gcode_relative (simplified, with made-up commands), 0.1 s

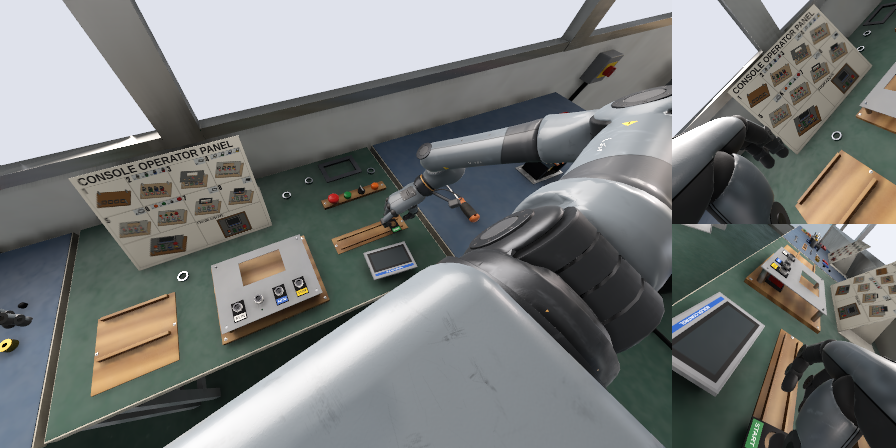R 367 -432 59, 0 1 -100, 32 95 1, 26, tips 17 17 107, 27 75 109, 6 43 75, -13 41 66. L 421 390 288, -1 0 -100, -90 43 1, 85, tips 17 4 123, 28 -98 125, 6 -98 124, -13 -41 67. Base. Head -33 57. Camera 109 -38 715, 45 -29 -84, -54 -84 0

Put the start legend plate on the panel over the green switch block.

T1 G91 G1 X-0.4 Y-1.5 Z0.8 A0.0 B0.0 C0.0 S25.9
T2 G91 G1 X0.0 Y0.0 Z0.0 A0.0 B0.0 C0.0 S85.6
